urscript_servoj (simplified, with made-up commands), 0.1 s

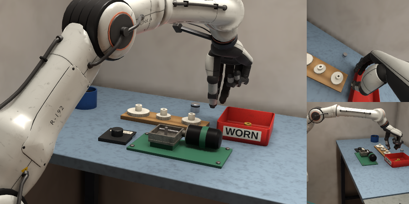R joints 24 37 57 -1 57 -33, 807 -264 94, 4 4 -100, 98 -19 3, 32, tips 21 40 176, 34 93 178, 9 93 177, -14 57 94, -30 56 84. Torso joints 352. Camera -467 -368 440, 94 21 -28, 23 -97 5
servoj([0.4234, 0.6503, 0.9924, -0.0200, 0.9950, -0.5822])
rq_move(195)
set_thumb([0.021, 0.040, 0.176])
set_index([0.034, 0.093, 0.178])
set_middle([0.009, 0.093, 0.177])
set_ring([-0.014, 0.057, 0.094])
set_little([-0.030, 0.056, 0.084])
set_torso([0.352])

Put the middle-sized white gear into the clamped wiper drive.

servoj([0.3672, 0.5940, 1.0912, -0.0057, 0.9441, -0.5636])
set_ring([-0.014, 0.057, 0.093])
set_little([-0.030, 0.055, 0.084])
